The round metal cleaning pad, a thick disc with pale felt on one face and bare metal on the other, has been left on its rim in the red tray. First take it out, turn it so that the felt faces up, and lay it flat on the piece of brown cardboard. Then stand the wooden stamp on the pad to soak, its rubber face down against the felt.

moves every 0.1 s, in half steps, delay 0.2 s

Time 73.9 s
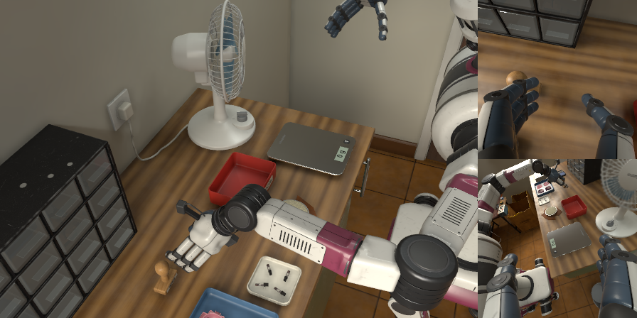C543 R570653533460562433422516561126t500425645i523574647m500574647r477574647e659639612 L459711405437575520530500595068t500548645i523462647m500462647r477463647e566671358

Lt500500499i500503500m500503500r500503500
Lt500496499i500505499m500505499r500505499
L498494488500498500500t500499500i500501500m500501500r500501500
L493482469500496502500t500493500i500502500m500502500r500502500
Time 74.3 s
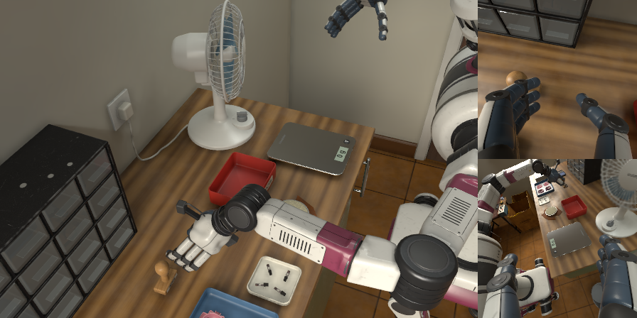C543 R570653533460562433422516561126t500425645i523574647m500574647r477574647e659639612 L459711405437575520531500595058t500540645i523465647m500465647r477465647e566671358

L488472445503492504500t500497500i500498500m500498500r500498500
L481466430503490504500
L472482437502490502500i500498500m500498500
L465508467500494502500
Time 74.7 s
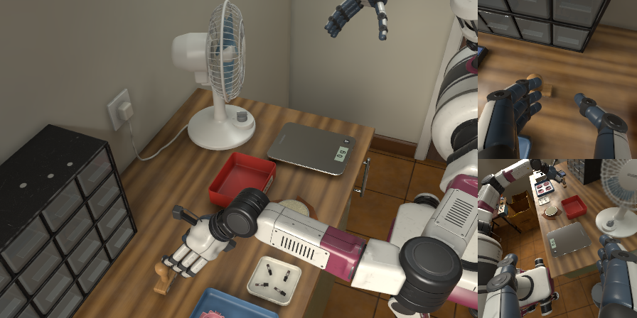C543 R570653533460562433422516561126t500425645i523574647m500574647r477574647e659639612 L457707397435574518527500596053t500537645i523466646m500466646r477466647e567671357

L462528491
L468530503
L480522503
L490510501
